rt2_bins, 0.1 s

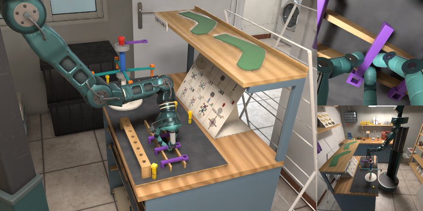R 402 -288 49, 1 0 -100, 69 72 0, 13, tips 0 -18 153, 11 6 152, -12 7 151. Base. Camera -533 -722 834, 77 39 -51, 46 -89 1

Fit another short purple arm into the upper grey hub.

0 128 128 138 128 128 128 255 128 128 128 128 128 128 128 127 127 128 128 128
